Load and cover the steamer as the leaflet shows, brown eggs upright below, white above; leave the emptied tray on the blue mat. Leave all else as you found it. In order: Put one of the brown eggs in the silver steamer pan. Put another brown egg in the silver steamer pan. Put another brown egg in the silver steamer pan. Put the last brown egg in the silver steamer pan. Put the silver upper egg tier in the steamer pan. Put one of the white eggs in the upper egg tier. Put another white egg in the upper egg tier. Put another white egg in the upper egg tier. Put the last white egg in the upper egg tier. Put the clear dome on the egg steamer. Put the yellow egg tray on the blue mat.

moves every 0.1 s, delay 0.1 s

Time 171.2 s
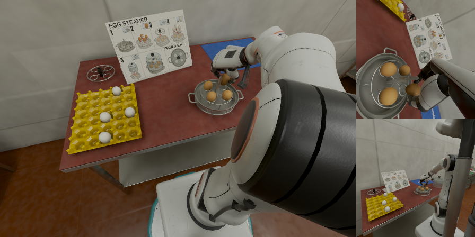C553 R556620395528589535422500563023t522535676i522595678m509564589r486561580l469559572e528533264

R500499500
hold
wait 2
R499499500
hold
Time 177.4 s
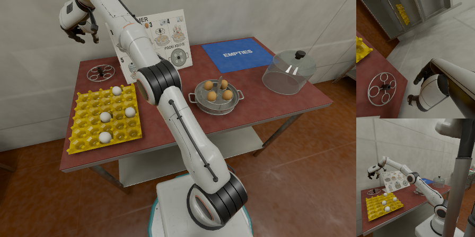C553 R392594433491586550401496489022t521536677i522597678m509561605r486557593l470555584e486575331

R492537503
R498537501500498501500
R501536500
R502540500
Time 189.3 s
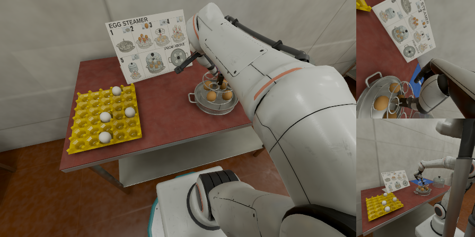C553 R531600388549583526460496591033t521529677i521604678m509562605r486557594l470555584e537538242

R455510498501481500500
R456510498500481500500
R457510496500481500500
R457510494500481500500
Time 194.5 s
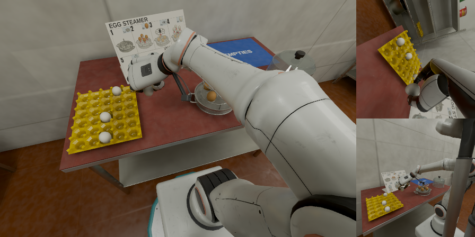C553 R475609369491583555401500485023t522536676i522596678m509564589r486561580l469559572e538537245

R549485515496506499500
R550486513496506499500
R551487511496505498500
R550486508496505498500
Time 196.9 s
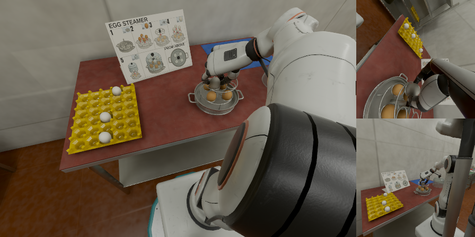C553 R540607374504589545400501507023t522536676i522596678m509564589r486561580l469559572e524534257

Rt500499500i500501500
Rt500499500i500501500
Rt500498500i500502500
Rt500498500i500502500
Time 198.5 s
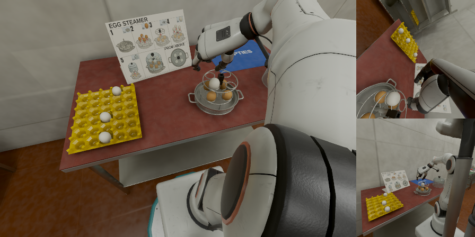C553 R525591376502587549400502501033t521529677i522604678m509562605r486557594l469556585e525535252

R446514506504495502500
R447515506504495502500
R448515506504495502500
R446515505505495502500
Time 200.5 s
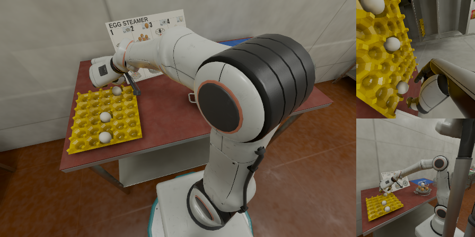C553 R424623390484575564404502474033t521529677i522604678m509562605r486557594l469556585e522534283

hold
hold
hold
R501499500
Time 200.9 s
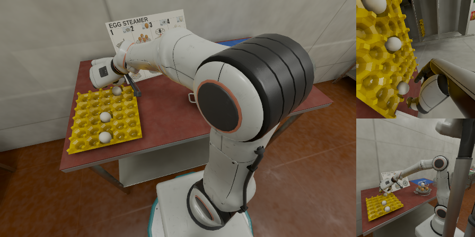C553 R423623390484574565404502473033t521529677i522604678m509562605r486557594l469556585e522534283

hold
R501498500
hold
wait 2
R502507500
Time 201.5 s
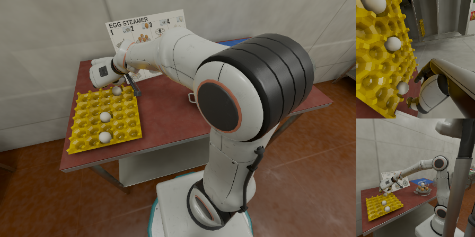C553 R423623390484574565404502473033t521529677i522604678m509562605r486557594l469556585e522534283

R502515500
R501518500
R501517499t500503500i500497500
R502516499500500499500t500509500i500492500
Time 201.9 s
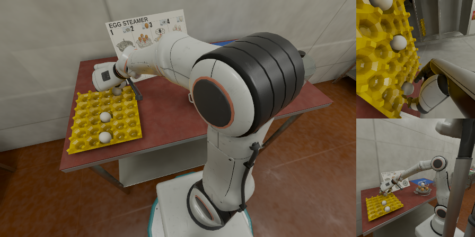C553 R424630390484575565404502473032t521529677i522604678m509562605r486557594l469556585e520535286

R501512500t500502500i500498500
R501507499t500506499i500495499m500500498r500500498l501500498
R501502499t500499500i499496500m500500501r499500500l501500500
Rt500499500r500500501
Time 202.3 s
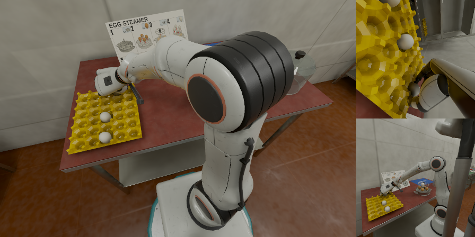C553 R424634390484575565404503473024t521534676i522598678m509562604r486557593l470556584e519535287

Rt500501500i500501500r500500501
Rt501506499i501497499m499500498r500500498l500500499
Rt501510498i501493498m500499495r500500496l500500496
Rt501509498i501492498r500500496l501500496
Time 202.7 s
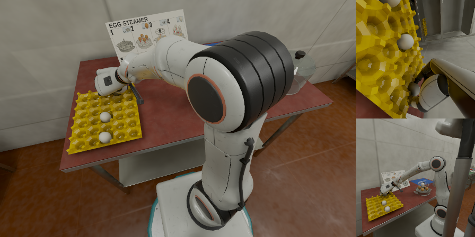C553 R424634390484575565404503473023t521535676i522597678m509562603r486557592l470556583e519535287

Rt501509498i501491498m500500495r500500496l501501496
Rm500500495r500500496l501501496
Rr500501496
R501497500t500509499m500500496r500501496l500501497
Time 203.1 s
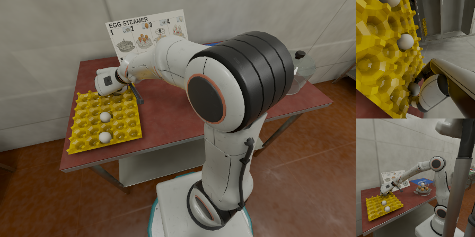C553 R424634390484575565404503473022t522536676i522597678m509561597r486557587l470557578e519535287

R500488500500501501500m500500496r500501496l500501497
R500477501500502501500
R500469503500506501500m500501496r500501496l500501497
R500465505499511501500
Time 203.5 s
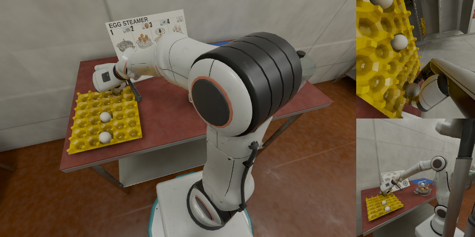C553 R424626391486575565403502477022t521536677i522597678m509561592r486558582l469558574e521534284

R510469505499515502500
R527477503499517502500t501509498m500502498r499502499l500501499
R539483502498517502500
R544485501498518502500
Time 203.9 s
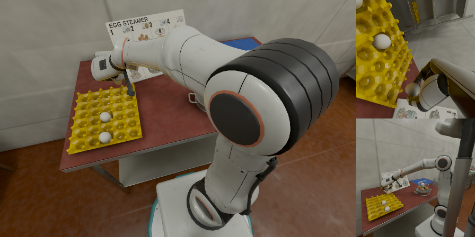C553 R434615393500576565400499501023t521536677i522597678m509564589r486560580l469559573e527533276

R544487501498518502500r500502499
R544487502499519502500
R545487502499519501500
R546487502498519501500
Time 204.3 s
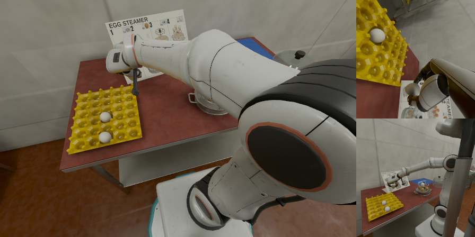C553 R453610393514578561404495528023t521536676i522597678m509564589r486561579l469560572e534533266

R545488502498518501500
R545488501498518501500
R547487500498519501500
R548487500498519500500
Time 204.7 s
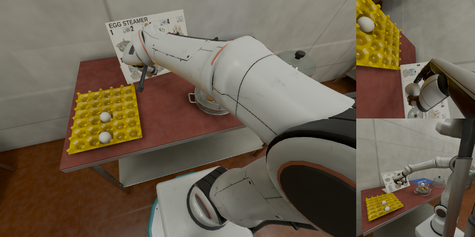C553 R473604393527580553416493553023t521536676i522597678m509564589r486561579l469560572e539534258

R547488499498518500500
R547488498498518501500
R548488497497519501500
R547488496497519500500
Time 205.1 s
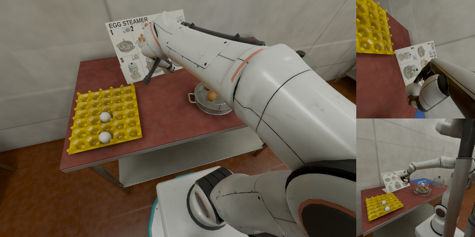C553 R494599392537583542433493574023t521536676i522597678m509564589r486561579l469560572e540535252

R548487495498519500500
R548488494498518500500
R549488494497518500500
R550488493497519501500
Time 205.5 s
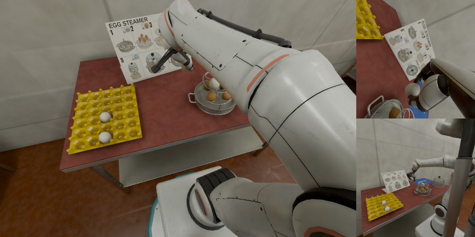C553 R515594389544585528455494589023t521536676i522597678m509564589r486561579l469560572e540537246

R550488492498519501500
R550488492498519500500
R550488492497518500500
R549489492497518501500
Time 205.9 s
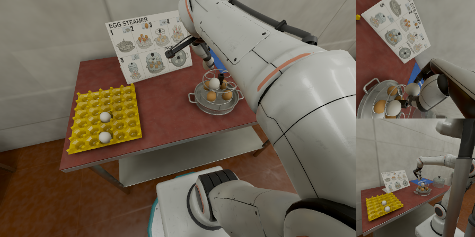C553 R537589385547587513482495598023t521536676i522597678m509564589r486561579l469560572e536537244

R548495491497519500500
R544504490497518500500
R534517490497515500500
R522529490498512500500
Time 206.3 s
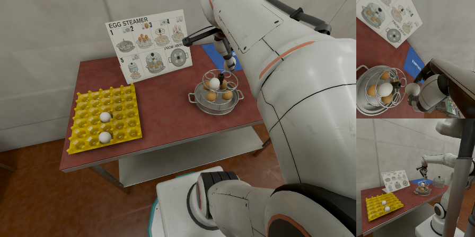C553 R555590380546589498507498600023t521536676i522597678m509564589r486561579l469560572e532537245

R511531492499508499500
R504526494499505499500
R500516496
R500507498
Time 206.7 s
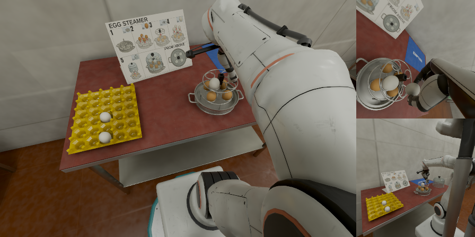C553 R558601378546589494516499599023t521536676i522597678m509564589r486561579l469560572e532537246

hold
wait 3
R499501500
hold
hold
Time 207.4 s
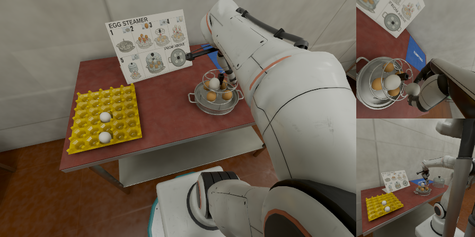C553 R558601377546588493516499599023t521536676i522597678m509564589r486561579l469560572e532537246

hold
R500504499500500497500
R500508498500501493500
R499511497500501492500
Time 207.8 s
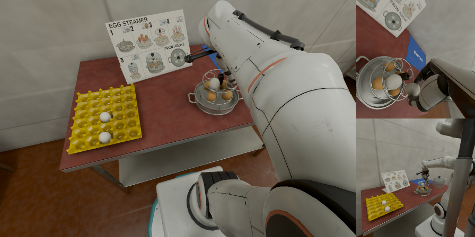C553 R558603377550586493516498599023t521536676i522597678m509564589r486561579l469560572e533536246

R499512498500500493500
R500511499500500496500
R500511499500500498500t501507499i500494499
R500507500t500502500i500498500
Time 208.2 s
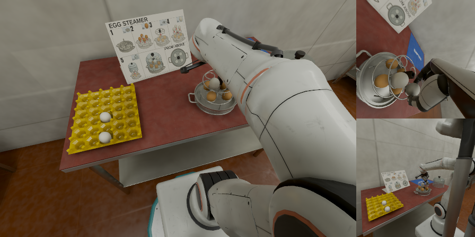C553 R558608376556582493516497599023t521536676i522597678m509564589r486561579l469560572e534536247

R500504500t500499500i500501500
Rt500498500
Rt501498500i501501500
Rt500497500i500502500
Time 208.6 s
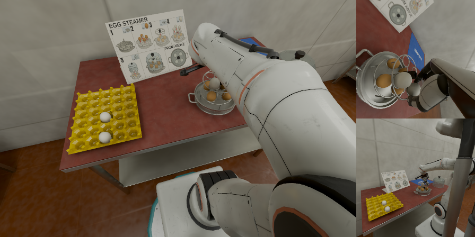C553 R558609377556582493516497599026t521534677i522599678m509564589r486561579l469560572e534536247

Rt500496500i500504500
hold
Rt500497500m500498507r500499502l500500503
R500497500i500501500m500499508r500497509l501497507
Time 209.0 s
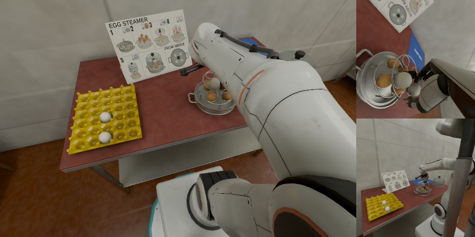C553 R558609376556582493516497599031t521530677i522603678m509563590r486561580l469560573e534536247

R500488501i500501500m500500508r500498506l500498505
R501476502500498500500i500501500m500500508r500496506l501498507
R501463506500494500500i500501500m500499507r500497505l501499505
R498456510500490500500m500499506l501498504
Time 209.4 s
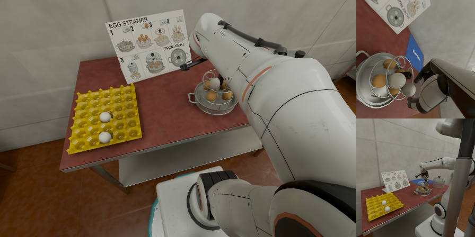C553 R559599378557582495512497599032t521529677i522604678m509562602r486556589l469556582e534537245

R482462509500486500500r500500503l501500502
R465474505500484499500r500501502l501500502
R453488500500483499500r500501502
R447496498500482500500r500501502
